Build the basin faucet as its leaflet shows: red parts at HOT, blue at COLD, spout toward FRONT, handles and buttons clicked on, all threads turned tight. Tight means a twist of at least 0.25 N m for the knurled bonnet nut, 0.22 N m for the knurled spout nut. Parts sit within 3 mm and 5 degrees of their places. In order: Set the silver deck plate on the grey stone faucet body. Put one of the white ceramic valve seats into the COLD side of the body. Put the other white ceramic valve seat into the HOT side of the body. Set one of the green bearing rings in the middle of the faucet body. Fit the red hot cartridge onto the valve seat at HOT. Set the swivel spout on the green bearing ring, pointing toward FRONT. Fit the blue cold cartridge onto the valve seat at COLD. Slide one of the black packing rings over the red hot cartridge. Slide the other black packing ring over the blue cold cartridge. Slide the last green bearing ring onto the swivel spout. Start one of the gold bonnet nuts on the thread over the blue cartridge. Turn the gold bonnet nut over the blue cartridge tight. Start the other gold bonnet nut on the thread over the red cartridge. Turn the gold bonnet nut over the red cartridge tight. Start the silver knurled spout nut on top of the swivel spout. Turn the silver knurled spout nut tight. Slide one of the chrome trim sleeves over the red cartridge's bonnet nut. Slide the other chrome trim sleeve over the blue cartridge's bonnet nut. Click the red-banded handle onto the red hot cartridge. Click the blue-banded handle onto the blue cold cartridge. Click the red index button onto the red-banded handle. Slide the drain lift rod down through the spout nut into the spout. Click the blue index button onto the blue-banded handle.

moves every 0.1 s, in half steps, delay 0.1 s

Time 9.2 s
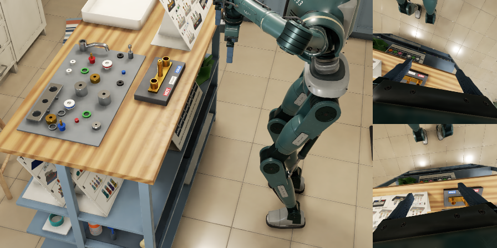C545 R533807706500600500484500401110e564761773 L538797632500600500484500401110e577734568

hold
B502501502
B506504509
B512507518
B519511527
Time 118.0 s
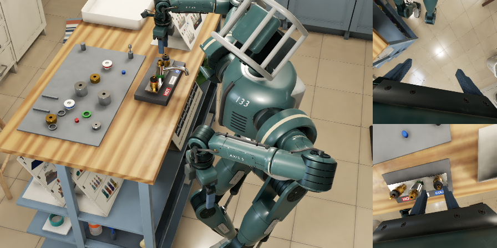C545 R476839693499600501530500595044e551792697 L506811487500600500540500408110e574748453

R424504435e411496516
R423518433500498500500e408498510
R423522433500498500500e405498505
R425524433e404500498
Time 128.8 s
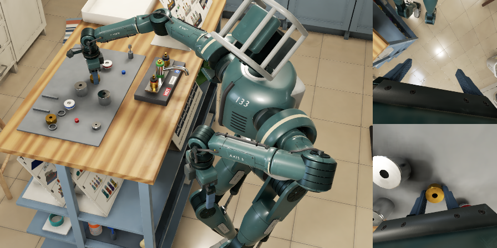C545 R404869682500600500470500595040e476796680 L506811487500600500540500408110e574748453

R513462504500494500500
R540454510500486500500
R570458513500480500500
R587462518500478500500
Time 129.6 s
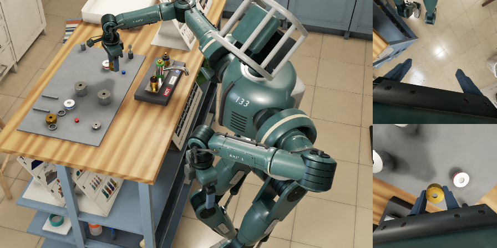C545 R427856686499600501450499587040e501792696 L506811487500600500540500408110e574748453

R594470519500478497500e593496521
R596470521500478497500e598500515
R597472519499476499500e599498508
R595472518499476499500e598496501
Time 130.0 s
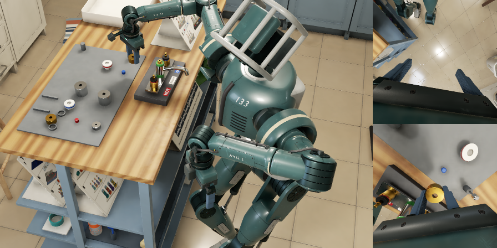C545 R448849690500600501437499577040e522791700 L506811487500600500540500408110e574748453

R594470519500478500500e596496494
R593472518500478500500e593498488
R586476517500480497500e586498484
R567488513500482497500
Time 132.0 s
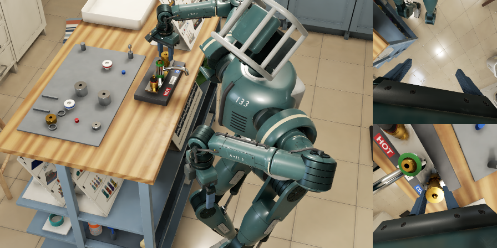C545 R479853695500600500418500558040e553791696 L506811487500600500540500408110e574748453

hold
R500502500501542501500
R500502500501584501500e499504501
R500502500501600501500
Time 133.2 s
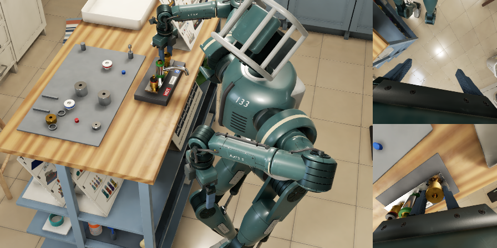C545 R479853695500600500568500573040e553793697 L506811487500600500540500408110e574748453

R499502501501602501500e501508499 Le500506500
R499502501501600501500
R499502501501600501500e501506499
R499502501501602501500
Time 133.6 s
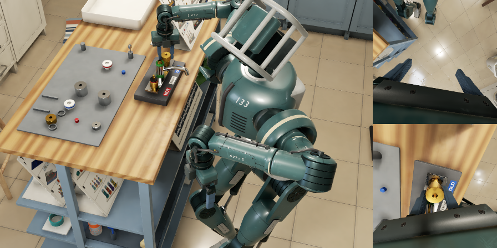C545 R479853695500600500600500507040e553794696 L506811487500600500540500408110e574749453

R499502501501602501500e500504500
R499502501501600501500e500506500
R499502501501600501500e501512499
R499502501501600501500
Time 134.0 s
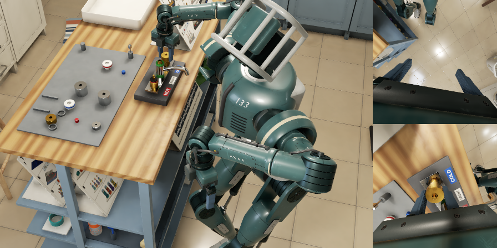C545 R479853695500600500578500437040e553795696 L506811487500600500540500408110e574749453

R499502501501594501500e501506499
R499502501501560501500
hold
hold
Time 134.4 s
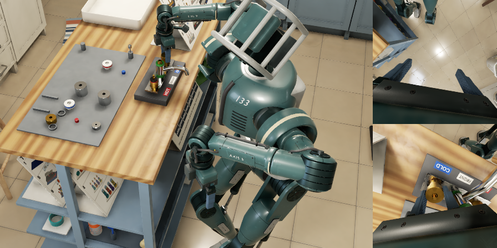C545 R479853695500600500534500406040e553797696 L506811487500600500540500408110e574748453

hold
R500500500500500500500
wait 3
R499502501501490501512
R499502501503482500500
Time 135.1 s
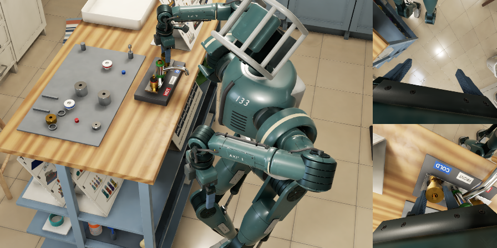C545 R479853695500600500534500406040e553797696 L506811487500600500540500408110e574748453

R500502503
R501500501500488500500
R501500501500456500500e500498500
R500500500500418500500
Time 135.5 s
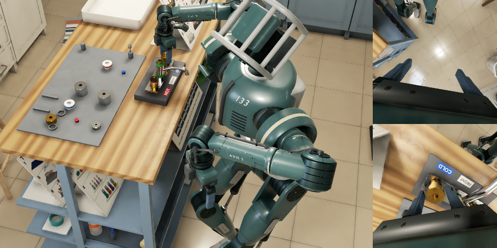C545 R479853696500600501546501411052e553796696 L506811487500600500540500408110e574748453

R499500499500398500500e500496500
R500500500500396500500
R500500500500396500500e500494500
R501500501501396499500e500496500
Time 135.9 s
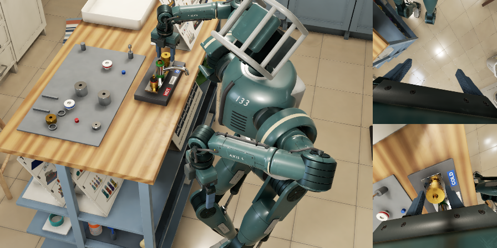C545 R479853696500600501594500466052e553795696 L506811487500600500540500408110e574748453

R500500500501396499500
R500500500500394500500e497494500
R500500500500394500500
R500500500500396500500e500496500
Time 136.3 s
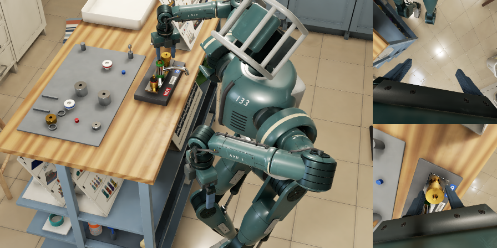C545 R479853696500600501591500542052e553793696 L506811487500600500540500408110e574748453

R500500500501396499500e500502500
R500500500501396499500
R500502500499396499500e499492501
R500500500499396499500e500498500
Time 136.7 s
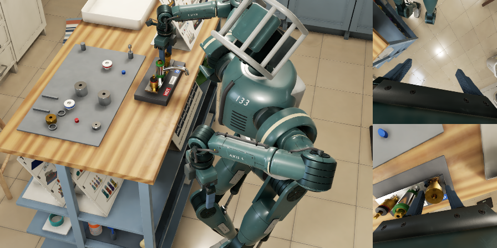C545 R479853696500600501535499594052e553792696 L506811487500600500540500408110e574748453

R500498500500396500500
R500500500500396500500e500494500
R500502500500396500500
R500500500500396500500e501496501
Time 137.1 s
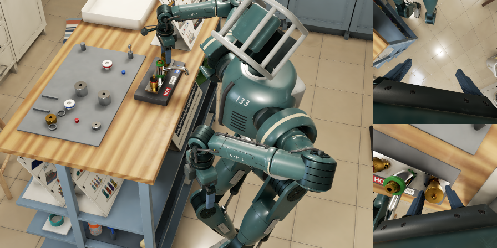C545 R479853696500600500459500591052e553791696 L506811487500600500540500408110e574748453

R500500500501394499500e500500500
R500500500501396499500
R500500500500396500500e500498500
R500500500500396500500
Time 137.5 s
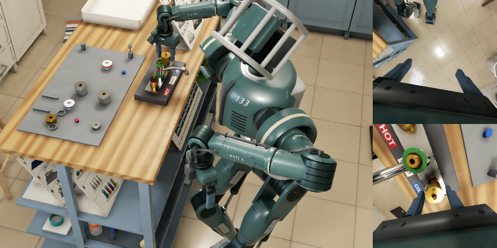C545 R479853696500600501407500536052e553790697 L506811487500600500540500408110e574748453

R500500500500396500500e500498500
R500500500500394500500
R500500500501394499500e500500500
R500500500501396499500
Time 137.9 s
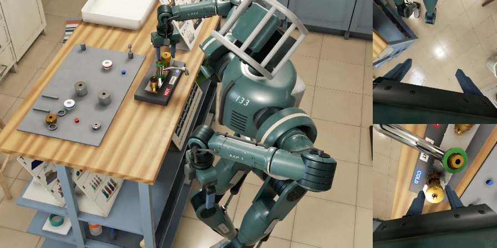C545 R479853696500600501409500459052e553790696 L506811487500600500540500408110e574748453

R499500499499396499500e496502502
R500500500499398499500
R500500500500416500500
R500500500501440499482e499502501
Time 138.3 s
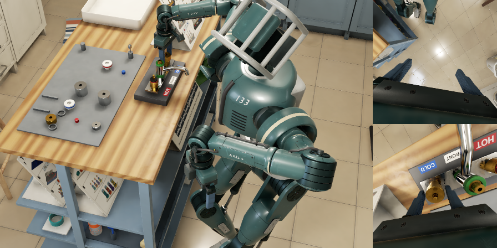C545 R479853696500600500462500408052e553789697 L506811487500600500540500408110e573747453

hold
R500502500500504500500
R501502501500550500500
R500502503500590500500e500500500
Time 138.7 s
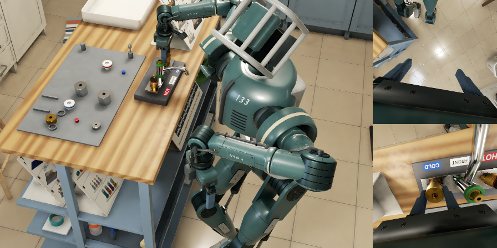C545 R479853695500600500472500404040e552789697 L506812487500600500540500408110e573747453

R501502501500608500500
R501502501501610501492e503506500
R501502501501612501500
R501502501500610500500e500506500
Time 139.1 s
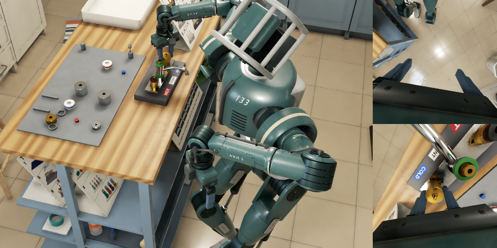C545 R479853696500600501413501451040e553790697 L506811487500600500540500408110e573747453

R500502500499610501500
R499502501500610503500e503506500
R499502501500610503500
R499502501501610501500e503506500
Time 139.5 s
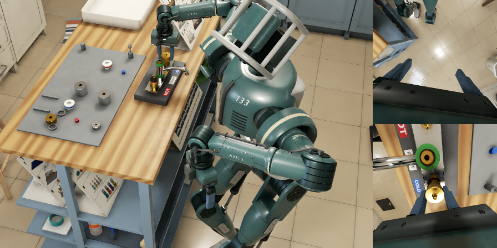C545 R479853696501600500405500530040e553790697 L506811487500600500540500408110e573748453

R499502501501610501500
R499502501501608501500e501506501
R499502501501610501500
R499502501501610501500e503508497
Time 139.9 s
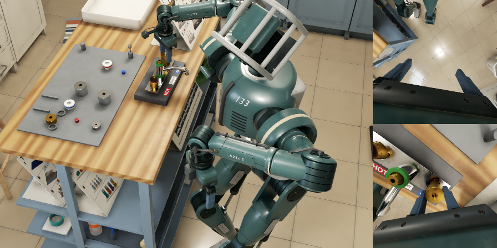C545 R479853695501600500457500590040e553791697 L506811487500600500540500408110e574748453

R497502503501608501500
R497502503501610501500e504508498
R497502503503610503500
R497502503501610501500e500506500
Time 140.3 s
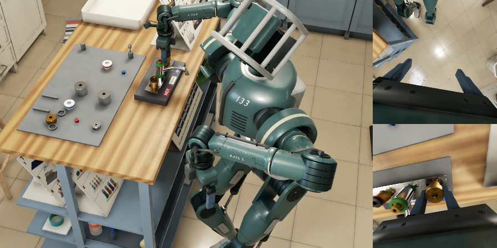C545 R479854695500600500537500593040e553792696 L506811487500600500540500408110e574748453

R499502504501608501500e501514499
R499502504501610501500
R499502504501610501500e500502500
R499502504501610501500e500506500
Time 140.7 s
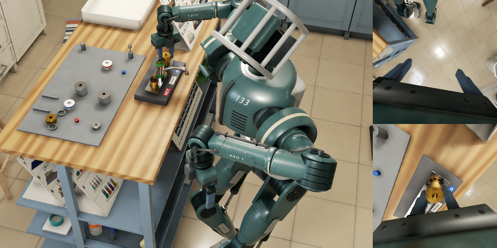C545 R479854695500600500593500537040e553793696 L506811487500600500540500408110e573747453

R499500504500610500500e500508500
R499500504500610500500e500506500
R499500504501610501500e501510499
R500500506501610501500
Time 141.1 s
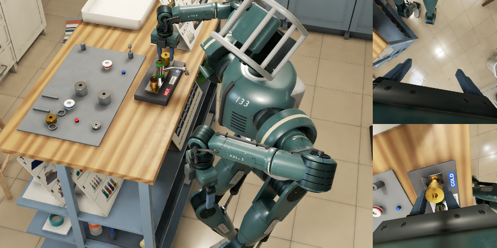C545 R479854695500600500591500458040e553795696 L506811487500600500540500408110e574748453

R502500504501610501500e501506499
R502500504501604501500
R502500504501564501500
R502500504501524501500
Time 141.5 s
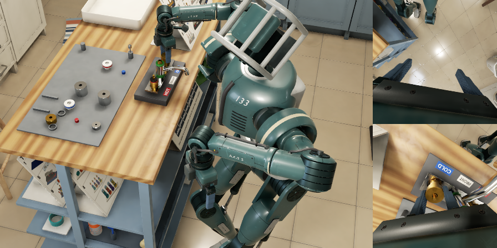C545 R479854695500600500537500407040e553796696 L506811487500600500540500408110e574748453

hold
hold
R500500500500500500500
hold
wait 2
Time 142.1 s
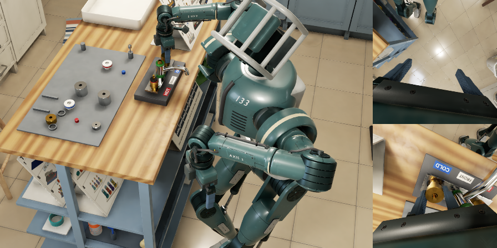C545 R479854695500600500532500405040e553796696 L506811487500600500540500408110e574748453

R500500503501490499512
R502500504501474499500
R501500501500444500500
R500500500500412500500e503496500
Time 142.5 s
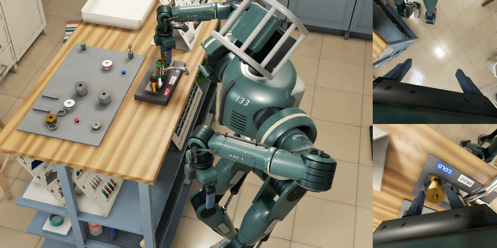C545 R479854696500600501545500411052e553795696 L506811487500600500540500408110e574748453

R500500500500398500500
R500500500500396500500e500496500
R500500500500396500500
R500500500500396500500e500496500
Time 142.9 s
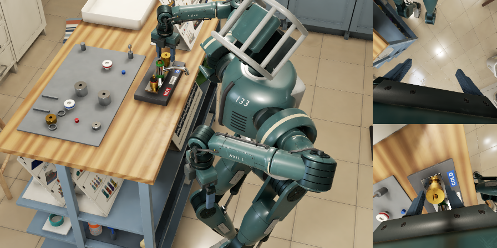C545 R479854696500600500594500465052e553794696 L506811487500600500540500408110e574748453

R500500500501394499500
R500500500501394499500e500498500
R500500500500396500500
R500502500500396500500e500496500
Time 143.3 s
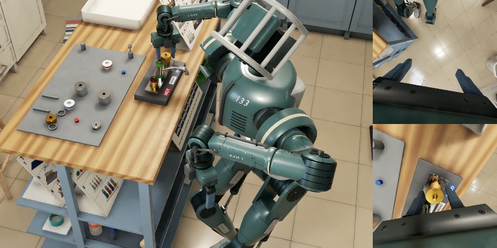C545 R479854696500600501591500542052e553793696 L506811487500600500540500408110e574748453

R500502500500394500500
R499500499500394500500e499496499
R500498500501396499500e500500500
R500500500501396499500
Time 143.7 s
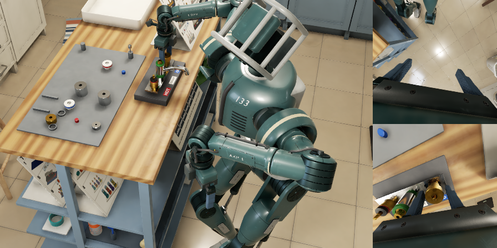C545 R479854696500600501535499594052e553792696 L506811487500600500540500408110e574748453

R500500500499394499500e499494501
R500500500499394499500
R500500500500396500500e500500500
R500500500500396500500
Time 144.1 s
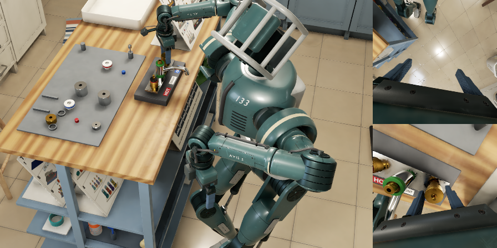C545 R479854696500600501459500591052e553790697 L506811487500600500540500408110e574748453

R500500500500394500500e500500500
R500500500500394500500
R500500500500396500500e500498500
R500500500501396499500
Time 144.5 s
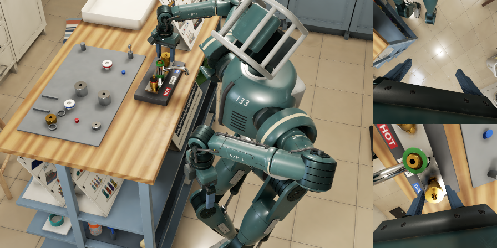C545 R479854696500600500406500535052e553790697 L506811487500600500540500408110e574748453

R500500500501396499500e499500501
R500500500500396500500
R500502500500396500500e500500500
R501502501501396499500
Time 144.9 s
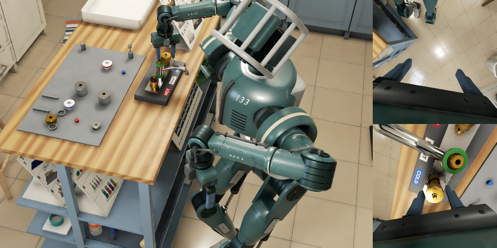C545 R479854696500600501409500459052e553789697 L506811487500600500540500408110e573747453

R500500500501394499500e497498500
R500498500499398499500
R500498500499416499500e503500500
R500500500500440500482
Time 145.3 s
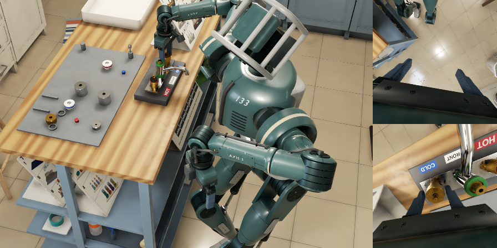C545 R479854696500600500462500408052e553789697 L506811487500600500540500408110e574748453

hold
R500500500500504500500
R500500500500550500500e503504500
R500500503500590500500
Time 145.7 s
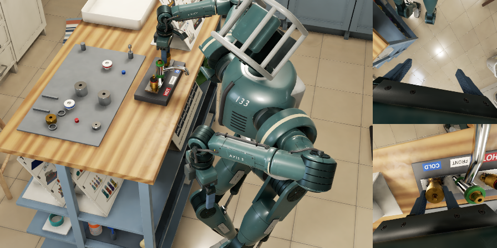C545 R479854695500600500473500404040e553788697 L506811487500600500540500408110e574748453

R500500503500606500500e503504500
R500500503500610500492
R500500503500612500500e500504500 Le499500499
R500500503500612500500
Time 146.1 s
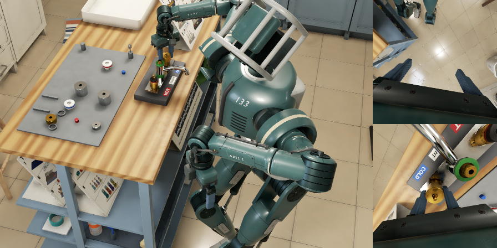C545 R479854696500600500413500450040e553789697 L506811487500600500540500408110e574749453

R500500503500612500500e499508501
R500500503501610501500
R499500501501610501500e500506500
R499500501501610501500
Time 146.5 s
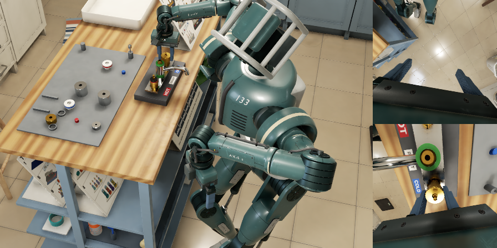C545 R479854696500600500404500530040e553790697 L506811487500600500540500408110e573748453

R499500501501610501500e503504500
R499500501501610501500
R499500501501610501500e501506501
R499500501501610501500
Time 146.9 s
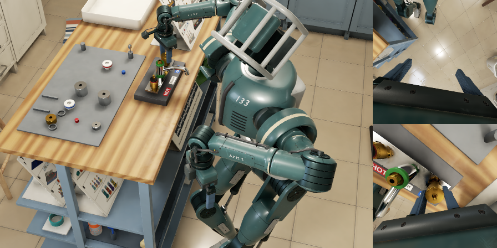C545 R479854695501600500457500590040e553790697 L506811487500600500540500408110e573748453

R499500501501610501500e501510499
R497500503501610501500
R499500504501610501500e504506498
R499500504501608501500
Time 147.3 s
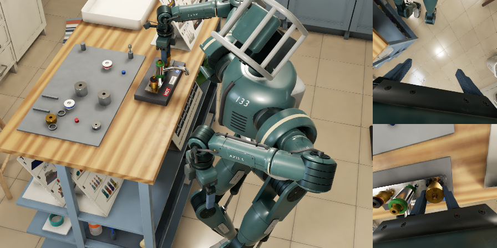C545 R479854695501600500536500593040e553792697 L506811487500600500540500408110e574748453

R499500504501610501500e500504500
R499500504501610501500e501510499
R499500504501610501500
R499500504501610501500e500504500
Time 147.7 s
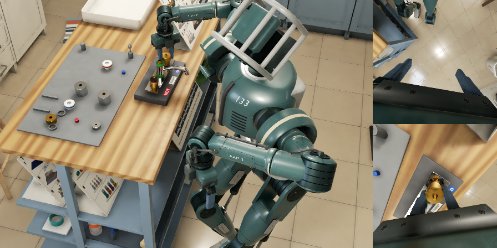C545 R479854695500600500593500537040e553793696 L506811487500600500540500408110e574748453

R499500504501610501500e500510500 Le501504501
R499500504501610501500
R499500504501608501500e501508499
R500500503501610501500
